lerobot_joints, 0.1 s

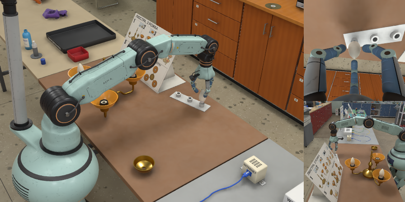R joints 13 61 38 2 75 -70, 666 -154 93, 0 0 -100, 55 83 0, 44, tips 0 -31 146, 26 15 146, -26 15 146. Torso joints 287. Base. Camera -629 -1047 1150, 59 56 -58, 69 -72 0
{"j1.pos": 12.9, "j2.pos": 60.9, "j3.pos": 37.5, "j4.pos": 1.9, "j5.pos": 74.5, "j6.pos": -69.9, "grip.pos": 31, "thumb_x.pos": 0.0, "thumb_y.pos": -30.7, "thumb_z.pos": 146.0, "index_x.pos": 25.6, "index_y.pos": 14.7, "index_z.pos": 145.9, "middle_x.pos": -25.6, "middle_y.pos": 14.7, "middle_z.pos": 146.0, "t1.pos": 287.0, "forward.pos": 0.0, "left.pos": 0.0, "turn_left.pos": 0.0}

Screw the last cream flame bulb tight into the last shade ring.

{"j1.pos": 12.9, "j2.pos": 62.0, "j3.pos": 38.9, "j4.pos": 1.9, "j5.pos": 71.9, "j6.pos": -69.9, "grip.pos": 33, "thumb_x.pos": 0.0, "thumb_y.pos": -31.2, "thumb_z.pos": 147.0, "index_x.pos": 27.6, "index_y.pos": 15.5, "index_z.pos": 146.8, "middle_x.pos": -27.6, "middle_y.pos": 15.5, "middle_z.pos": 146.8, "t1.pos": 286.9, "forward.pos": 0.0, "left.pos": 0.0, "turn_left.pos": 0.0}
